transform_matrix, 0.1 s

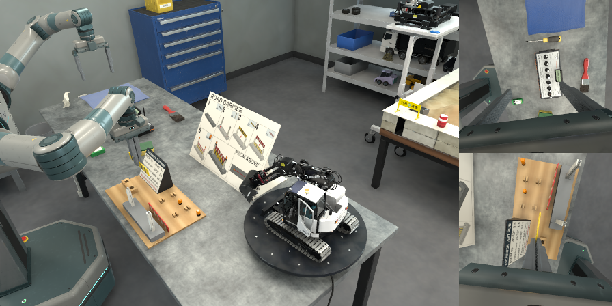R 513 -333 156, 1 0 -100, -98 -20 -1, 2. L 509 277 305, 0 0 -100, 98 18 0, 128. Base. Camera 374 -1454 878, 35 76 -55, 89 -45 -6
right matrix: 0.197 -0.980 0.006 0.513 -0.980 -0.197 0.001 -0.333 0.000 -0.006 -1.000 0.156; gripper: 0.002
left matrix: -0.175 0.984 0.001 0.509 0.984 0.175 -0.002 0.277 -0.002 0.001 -1.000 0.305; gripper: 0.128
base: 0.000 0.000 0.000

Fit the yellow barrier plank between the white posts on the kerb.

right matrix: 0.196 -0.981 0.002 0.491 -0.981 -0.196 -0.001 -0.396 0.002 -0.002 -1.000 0.158; gripper: 0.000
left matrix: -0.175 0.984 0.002 0.509 0.984 0.175 0.000 0.276 0.000 0.002 -1.000 0.305
